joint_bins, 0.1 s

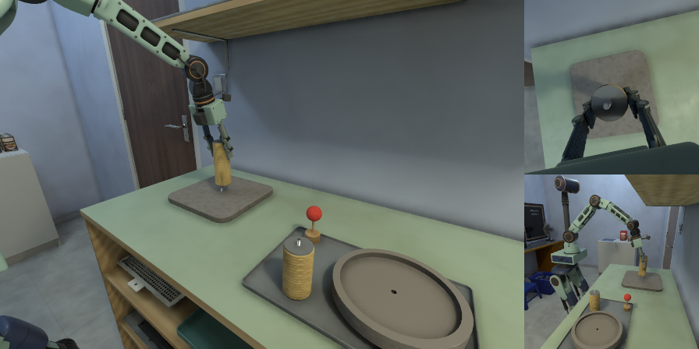R joints -9 36 -22 89 27 40 -30, 663 -44 1017, 33 4 -94, 9 -100 -1, 56. Torso joints 394. Base. Camera 96 -641 1232, 75 56 -35, 59 -80 -1

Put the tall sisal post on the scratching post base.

127 129 129 128 128 126 129 86 128 128 128 128
